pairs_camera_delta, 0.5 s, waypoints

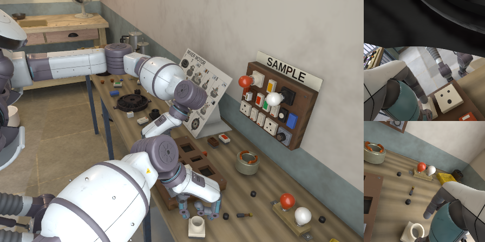R 46 255 724, -4 83 55, 100 6 -2, 28, tips 21 24 153, 22 92 155, 9 54 93. L -92 117 946, -3 84 55, 89 -22 40, 5, tips 22 -39 153, 24 -74 154, 8 -55 91. Camera 686, 4 -84 -54

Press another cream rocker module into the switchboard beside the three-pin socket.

R: position x=+0 y=+0 z=+1 grip=+1 thumb thumb_x=+0 thumb_y=+0 thumb_z=+0 index index_x=-1 index_y=+0 index_z=+0 middle middle_x=+0 middle_y=+0 middle_z=+0 | L: position x=-1 y=+18 z=+13 grip=-5 thumb thumb_x=+0 thumb_y=-4 thumb_z=-1 index index_x=+0 index_y=+2 index_z=-1 middle middle_x=+0 middle_y=+0 middle_z=-4
